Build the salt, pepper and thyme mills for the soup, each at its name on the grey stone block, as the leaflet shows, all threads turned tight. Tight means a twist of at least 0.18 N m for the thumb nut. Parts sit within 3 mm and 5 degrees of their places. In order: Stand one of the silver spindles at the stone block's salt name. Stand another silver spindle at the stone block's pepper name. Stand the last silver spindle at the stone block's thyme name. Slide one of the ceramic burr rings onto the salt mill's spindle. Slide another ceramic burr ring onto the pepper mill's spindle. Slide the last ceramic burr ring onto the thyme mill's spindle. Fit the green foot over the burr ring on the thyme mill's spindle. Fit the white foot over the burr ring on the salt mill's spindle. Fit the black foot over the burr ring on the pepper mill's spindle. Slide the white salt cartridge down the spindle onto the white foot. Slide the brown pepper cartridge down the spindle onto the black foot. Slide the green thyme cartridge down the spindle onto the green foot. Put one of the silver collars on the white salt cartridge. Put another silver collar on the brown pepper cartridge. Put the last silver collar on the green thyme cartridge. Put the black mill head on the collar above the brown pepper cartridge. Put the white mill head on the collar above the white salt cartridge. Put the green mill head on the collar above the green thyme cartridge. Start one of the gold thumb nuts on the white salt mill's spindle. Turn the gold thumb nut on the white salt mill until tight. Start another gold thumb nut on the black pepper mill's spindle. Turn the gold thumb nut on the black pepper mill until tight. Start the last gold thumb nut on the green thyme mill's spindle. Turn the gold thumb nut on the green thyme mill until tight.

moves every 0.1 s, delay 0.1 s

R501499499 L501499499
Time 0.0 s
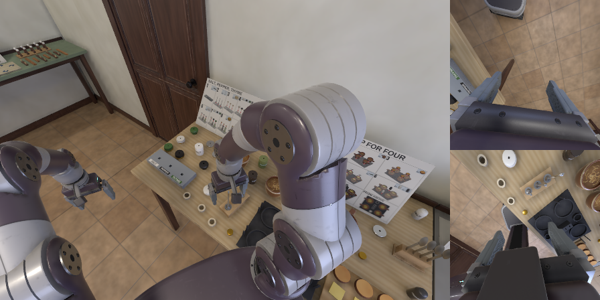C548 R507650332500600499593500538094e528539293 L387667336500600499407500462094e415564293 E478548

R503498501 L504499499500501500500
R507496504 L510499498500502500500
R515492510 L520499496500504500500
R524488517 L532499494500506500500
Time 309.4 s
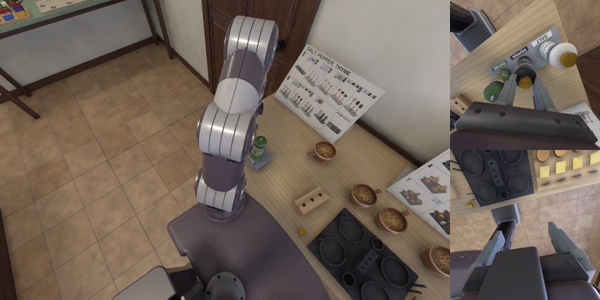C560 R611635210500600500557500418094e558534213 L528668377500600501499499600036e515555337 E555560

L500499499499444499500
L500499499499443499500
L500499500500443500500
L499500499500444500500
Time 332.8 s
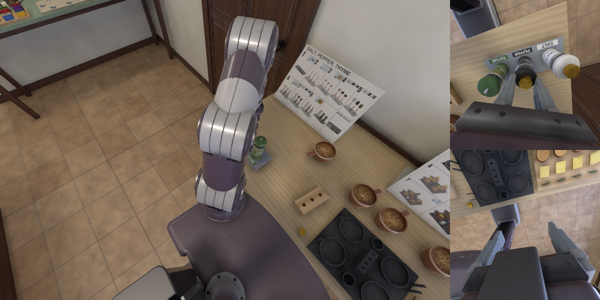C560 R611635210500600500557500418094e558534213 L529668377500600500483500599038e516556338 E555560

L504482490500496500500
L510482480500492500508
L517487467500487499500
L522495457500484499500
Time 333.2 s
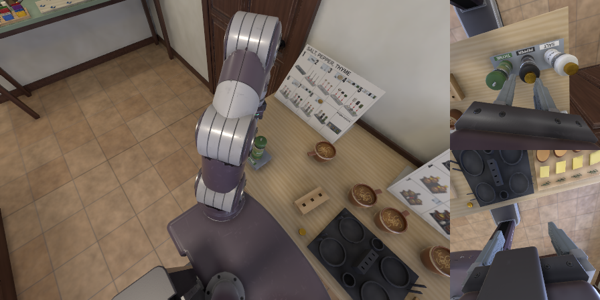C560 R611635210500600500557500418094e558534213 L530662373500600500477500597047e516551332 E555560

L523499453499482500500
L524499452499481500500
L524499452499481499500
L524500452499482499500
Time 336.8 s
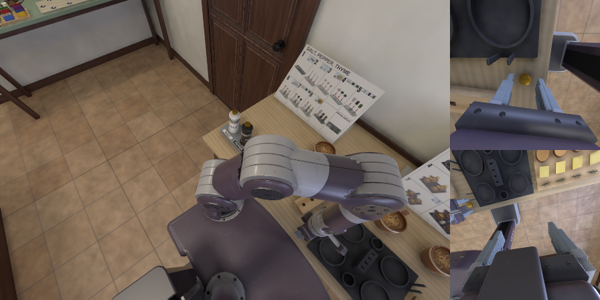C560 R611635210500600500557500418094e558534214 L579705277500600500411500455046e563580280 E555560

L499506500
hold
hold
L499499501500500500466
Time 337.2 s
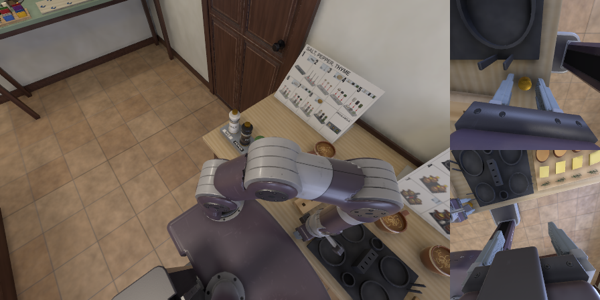C560 R611635210500600500557500418094e558534213 L579708277500600500411500455046e564583280 E555560

hold
hold
hold
hold
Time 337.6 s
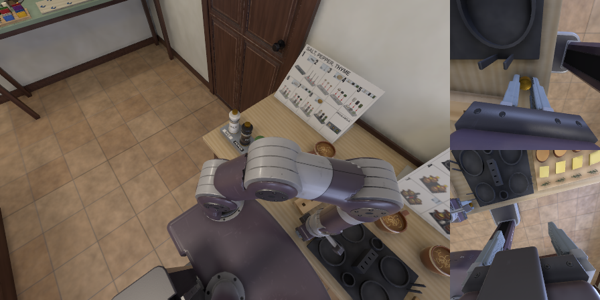C560 R611635210500600500557500418094e558534213 L579708277500600500411500455025e564583280 E555560

hold
hold
hold
L498499501
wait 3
L499494501
L499485501
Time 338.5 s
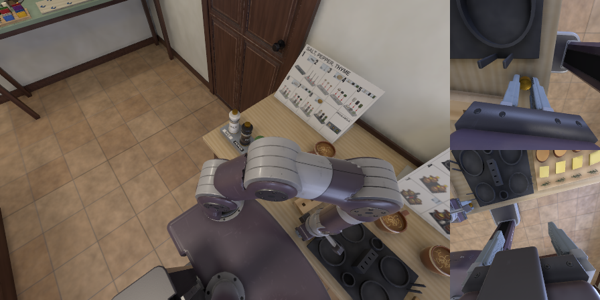C560 R611635210500600500557500418094e558534213 L578708277500600500411500455025e564583280 E555560

L499472500
L499461501
L497453505500497500500
L493451511500494501500
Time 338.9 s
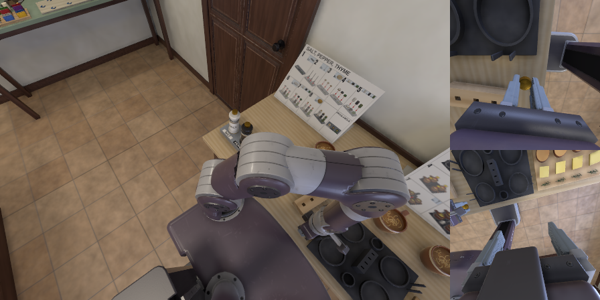C560 R611635210500600500557500418094e558534213 L578698277501600500411501455025e559573281 E555560

L487459520500489501500
L484470529500484501500
L481482533500481501500
L481488534501481501500
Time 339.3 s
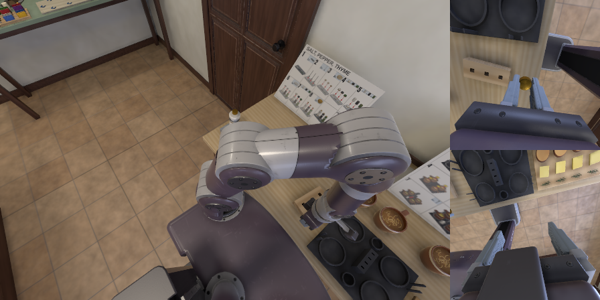C560 R611635210500600500557500418094e558534214 L574681285500600500418500442025e549558288 E555560

L481491534501481500500
L481492535501481500500
L480492535501481501500
L480491534501481501500
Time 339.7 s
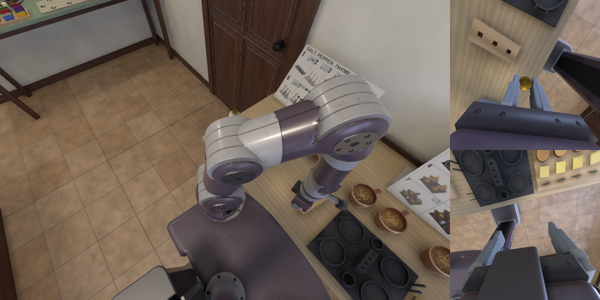C560 R611635210500600500557500418094e558534213 L567676299501600500437500422025e543554296 E555560

L480491534501481500500
L480492534501481500500
L480492534500481501500
L480491534500481501500
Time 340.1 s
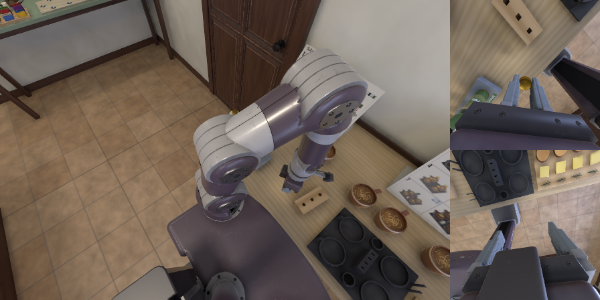C560 R611635210500600500557500418094e558534213 L559673312501600500461500408025e536550305 E555560

L480491535501481501500
L480492534501481501500
L480492534501482501500
L480491534501481501500
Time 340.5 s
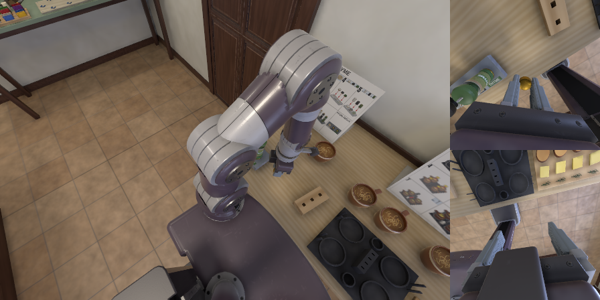C560 R611635210500600500557500418094e558534213 L551670326500600499487499401025e529548312 E555560

L480491534501481501500
L481491534501481500500
L481492534501481500500
L480492533501481501500
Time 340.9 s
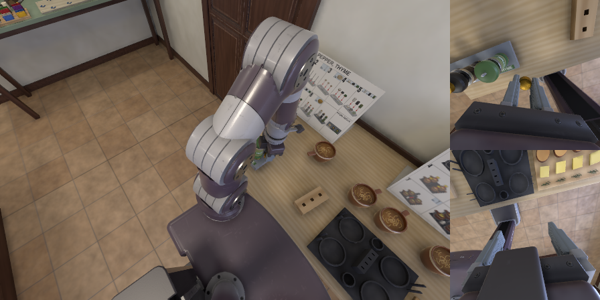C560 R611635210500600500557500418094e558534213 L543666340501600499515499401025e523547317 E555560

L482492532501483501500
L484493528501485501500
L488495520501489501500
L492496513501493501500
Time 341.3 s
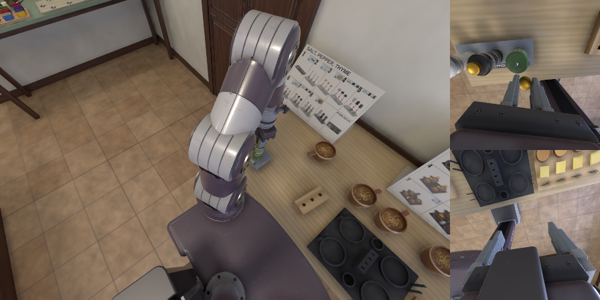C560 R611635210500600500557500418094e558534213 L536663353501600500538499408025e518547322 E555560

L496498506500496500500
L499499502500498500500
L500499500
hold
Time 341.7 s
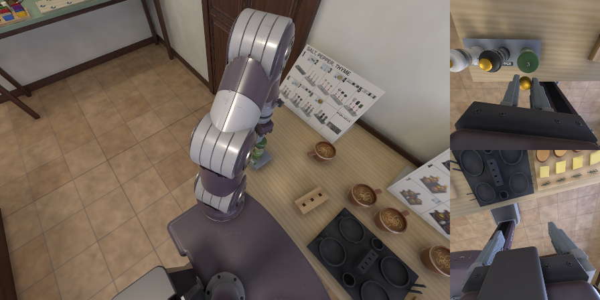C560 R611635210500600500557500418094e558534213 L534662357500600500545500411025e517547323 E555560

hold
hold
L500499499
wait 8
L504500501
L509501503
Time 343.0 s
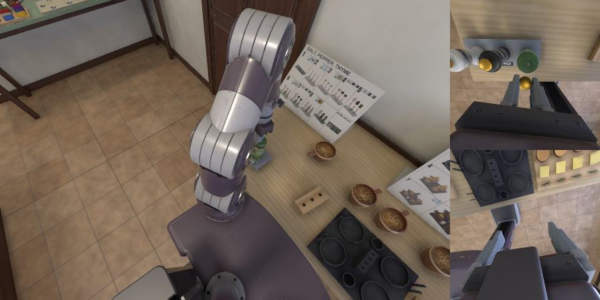C560 R611635210500600500557500418094e558534213 L535662357500600500545500411025e517547323 E555560

L514502506
L517503508
L512504506
L505505503
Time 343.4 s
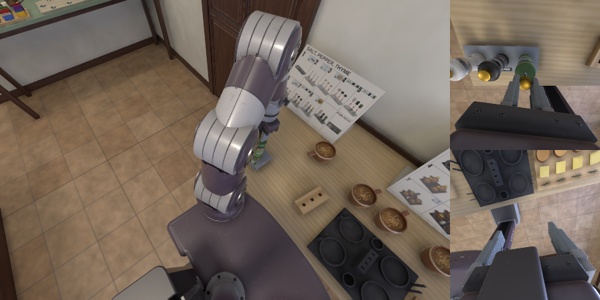C560 R611635210500600500557500418094e558534213 L541664359500600500545500411025e520549326 E555560

L501503500
hold
hold
hold
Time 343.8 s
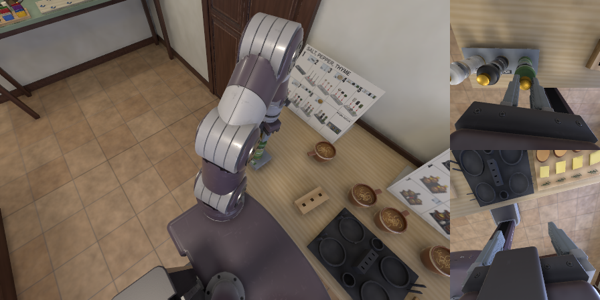C560 R611635210500600500557500418094e558534213 L541665360500600500545500411025e522550327 E555560

hold
L499501499
L499504499
L499505500
L500504500
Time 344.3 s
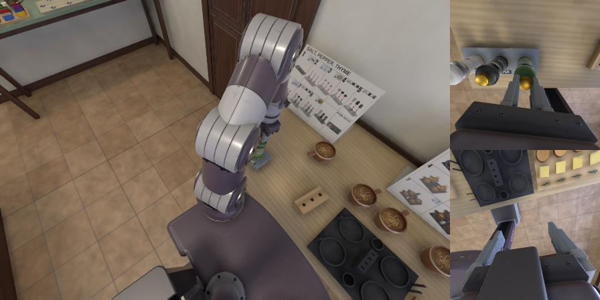C560 R611635210500600500557500418094e558534213 L541666360500600500545500411025e522550327 E555560

L500504500
L500504499
hold
L499499499
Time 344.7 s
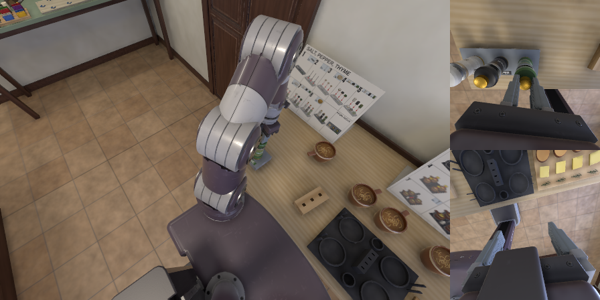C560 R611635210500600500557500418094e558534213 L541668360500600500545500411025e523551328 E555560

hold
L500499500
hold
hold
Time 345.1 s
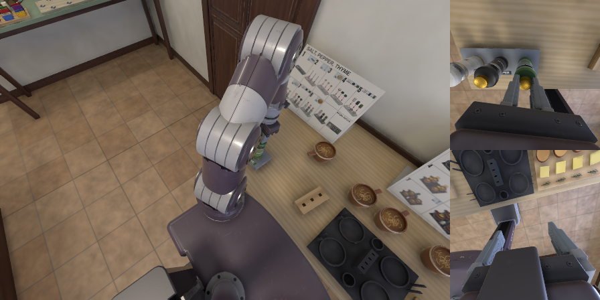C560 R611635210500600500557500418094e558534213 L541667360500600500545500411025e522551328 E555560

hold
L499499499500522500500
L499499499500544500500
L500499499500553500500
L500499499500553500500
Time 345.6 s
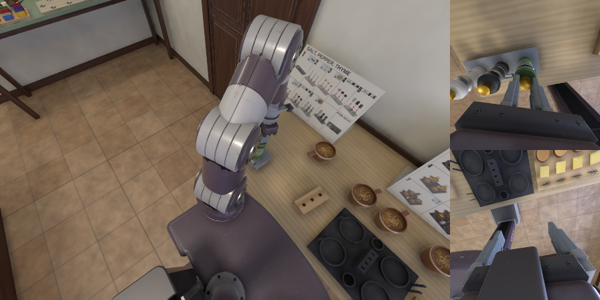C560 R611635210500600500557500418094e558534213 L541667360500600500515500401025e522551328 E555560

L499499499500553500500
L499499499500553500500
L500499499501553500500
L500499499501553501500
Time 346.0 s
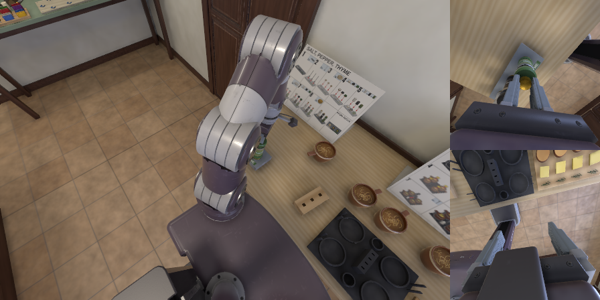C560 R611635210500600500557500418094e558534213 L541668360500600500441500419025e522551328 E555560

L500499499501553501500
L500499499501553500500
L499499500500553500500
L499499500500553500500
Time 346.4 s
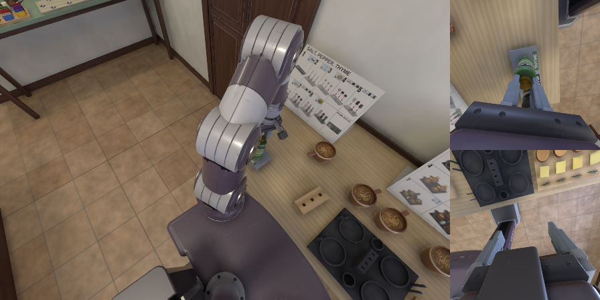C560 R611635210500600500557500418094e558534213 L541668359500600500401500484025e523551328 E555560

L500499500501553500500
L500499499501553500500
L500499499500553500500
L500499499500553500500
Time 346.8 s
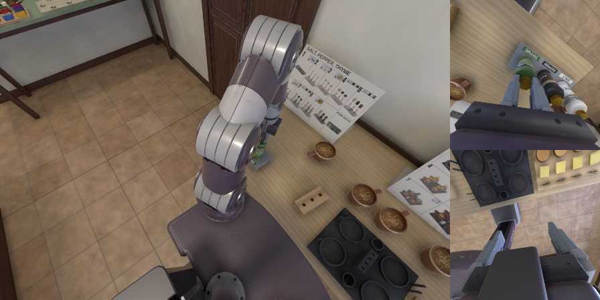C560 R611635210500600500557500418094e558534213 L541668360500600500419500558025e522551328 E555560

L500500499501554500500
L500500499501554500500
L500499499500553501500
L500499500500553501500
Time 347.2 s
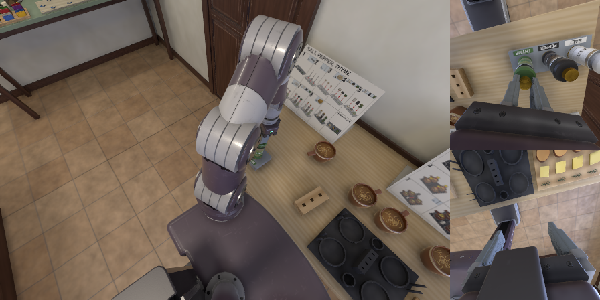C560 R611635210500600500557500418094e558534213 L541668360500600500484500599025e522551328 E555560

L499500500501553500500
L499500499501553500500
L500500499501553500500
L500500500501554500500
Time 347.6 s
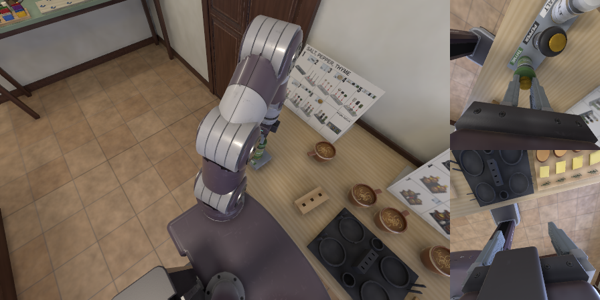C560 R611635210500600500557500418094e558534213 L541668360500600500558500581025e522551328 E555560

L500500500501553500500
L500500500501553500500
L500500500501553500500
L500500500501550500500
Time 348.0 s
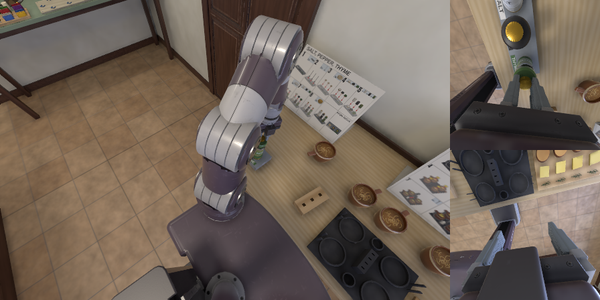C560 R611635210500600500557500418094e558534213 L541668360499600500599501516025e523552328 E555560

L500500500500532499500
hold
hold
hold
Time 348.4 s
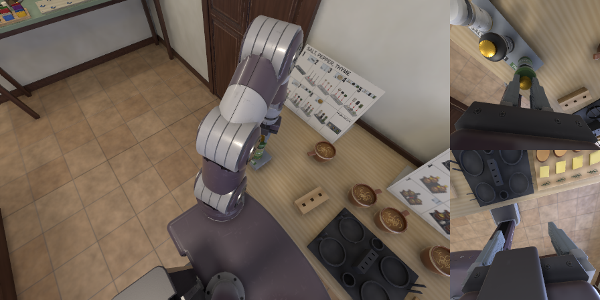C560 R611635210500600500557500418094e558534213 L541668360500600500595500469025e523552328 E555560

L500500499500500500511
hold
hold
L500499499500500499500
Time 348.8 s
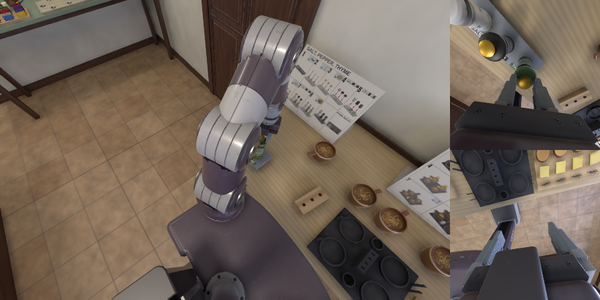C560 R611635210500600500557500418094e558534213 L541668360499600500595501469036e523552328 E555560

L500499499500488499500
L500499500500466499500
L499499500500449500500
L499499500500444500500
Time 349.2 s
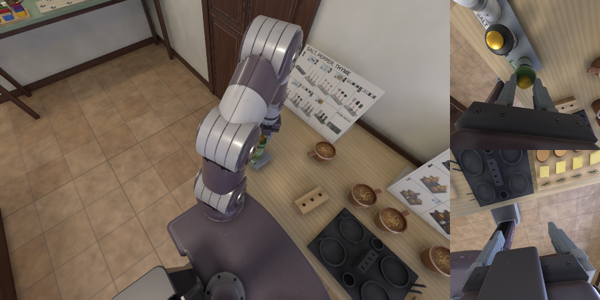C560 R611635210500600500557500418094e558534213 L541668360500600500600500501036e522552328 E555560

L500500499500444500500
L500500499500444499500
L500499499500443499500
L499499500499443500500
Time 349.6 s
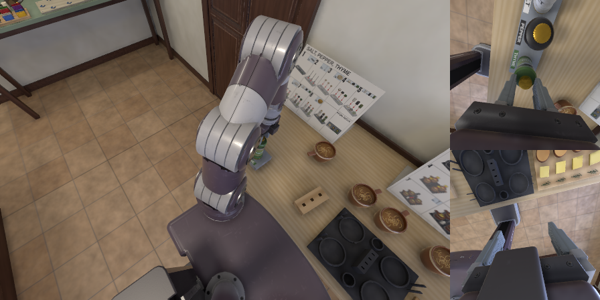C560 R611635210500600500557500418094e558534213 L541668359500600500567499574036e522552328 E555560

L500499500499444500500
L500500500500444500500
L500499499500444499500
L499499499500443499500
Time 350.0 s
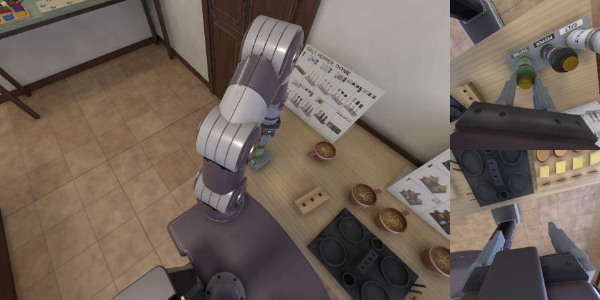C560 R611635210500600500557500418094e558534213 L541668360500600500490500600036e523552328 E555560

L499499499499443499500
L499500500499444500500
L500500500500444500500
L500499499500444500500
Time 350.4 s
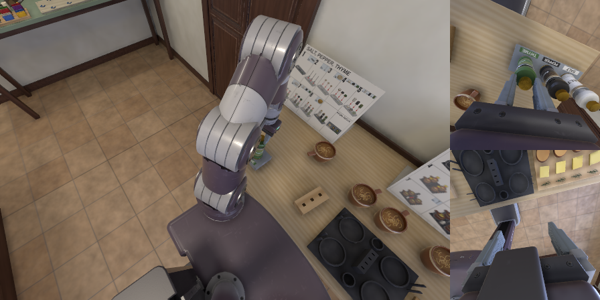C560 R611635210500600500557500418094e558534213 L541668360500600500420500560036e523552328 E555560

L500499499500444499500
L499499500500443499500
L499499500500443499500
L500499499499444499500
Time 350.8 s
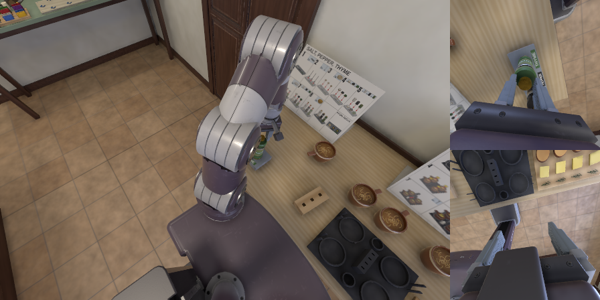C560 R611635210500600500557500418094e558534213 L541668360500600500402500480036e523551328 E555560

L500500499499444499500
L500500500500444500500
L499499500500443500500
L499499499500443499500
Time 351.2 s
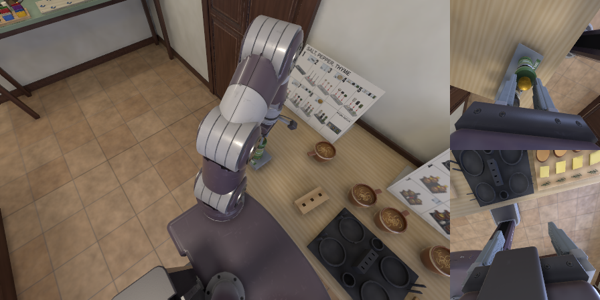C560 R611635210500600500557500418094e558534213 L541668360500600500448500414036e523552328 E555560

L499499499500444499500
L500499499500444500500
L500499499500444500500
L500500500500444499500
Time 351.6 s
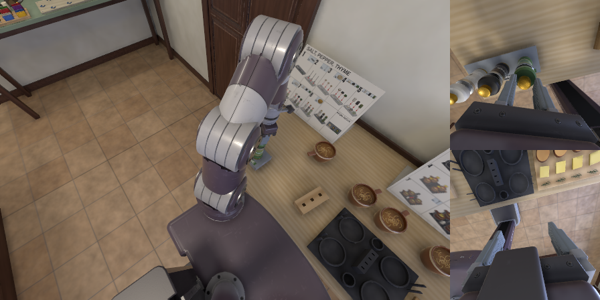C560 R611635210500600500557500418094e558534213 L541668360500600500529500404036e523551328 E555560

L500500500500456499500
L500499500500478500500
L499499499500494500500
hold
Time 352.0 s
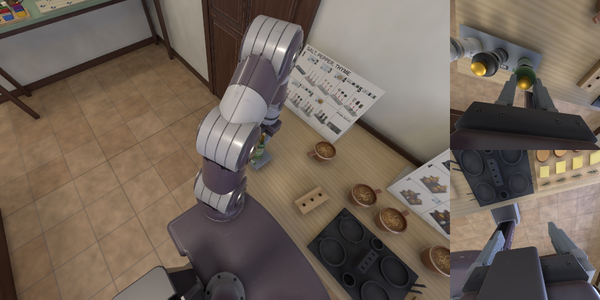C560 R611635210500600500557500418094e558534213 L541668360500600500572500430036e523551328 E555560

L499500499500500500476
L500499500
hold
hold
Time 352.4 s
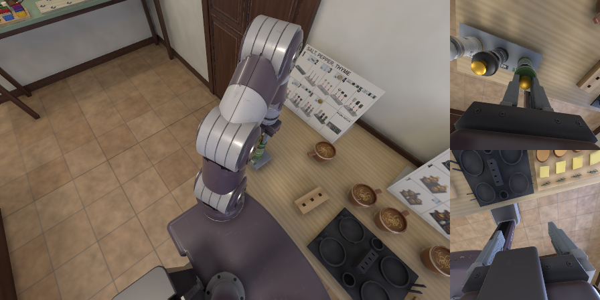C560 R611635210500600500557500418094e558534213 L541668360500600500572500431025e523551328 E555560

hold
hold
L500499499500524500500
L500499499500547500500
L500499499501556500500
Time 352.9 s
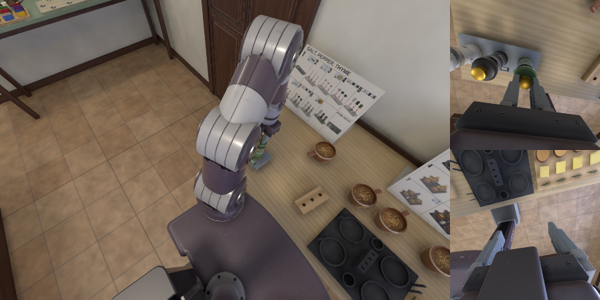C560 R611635210500600500557500418094e558534213 L541668360500600500554500416025e523551328 E555560

L499499500501556500500
L499499500500556500500
L500500500500556500500
L500500500501557500500
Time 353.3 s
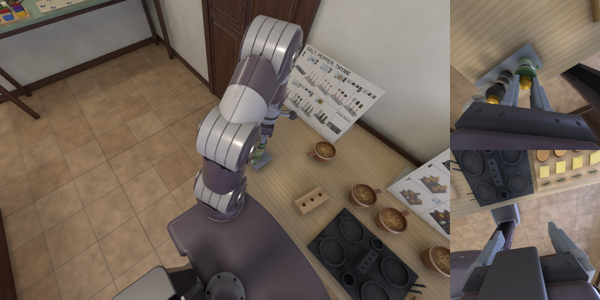C560 R611635210500600500557500418094e558534213 L541668360500600500475500403025e522552328 E555560

L500499499501557500500
L500499499501556500500
L500499500501556500500
L500500500501556500500
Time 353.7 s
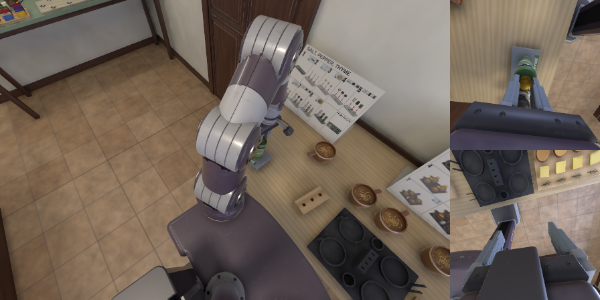C560 R611635210500600500557500418094e558534213 L541668359500600500411500454025e523552328 E555560

L500500500501557500500
L500500499500557500500
L500500500500556500500
L500499500500556500500
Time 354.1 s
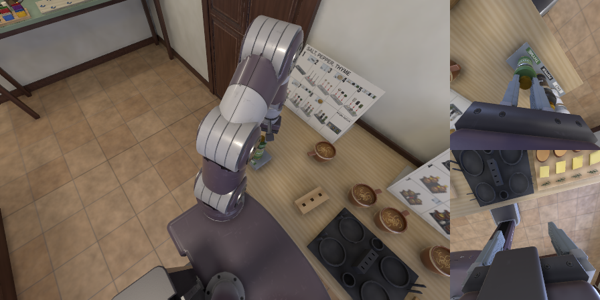C560 R611635210500600500557500418094e558534213 L541668360500600500406500535025e523552328 E555560

L500499499500557500500
L500499499501557500500
L500499499501556500500
L499499499500556500500
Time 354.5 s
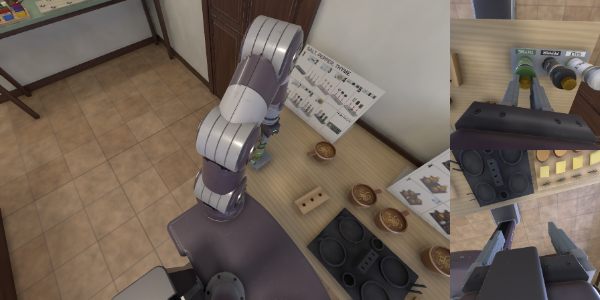C560 R611635210500600500557500418094e558534213 L541668360500600500463500593025e523552328 E555560

L499499500500557500500
L500499500501557500500
L500499499501556500500
L500499499501556500500
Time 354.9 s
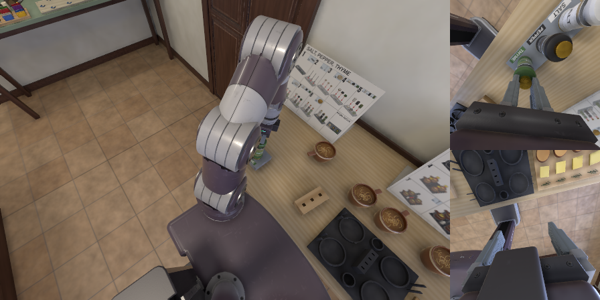C560 R611635210500600500557500418094e558534213 L541668360500600500543500590025e523552328 E555560

L500499500501557500500
L500499500501557500500
L500499500501556500500
L500499500501556500500
